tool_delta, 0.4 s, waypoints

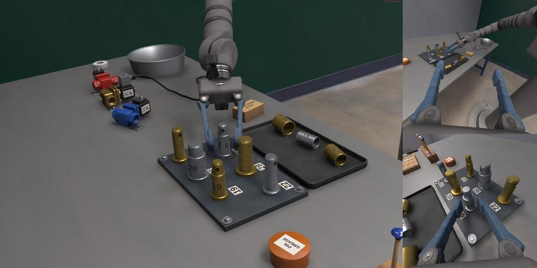R 12 441 821, -1 50 -87, -100 0 2, 39. L 525 238 771, -85 24 46, 48 -1 88, 124. Camera 481, -4 45 89, 100 8 0

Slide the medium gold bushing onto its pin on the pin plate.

R511449459507486495500 L500500500
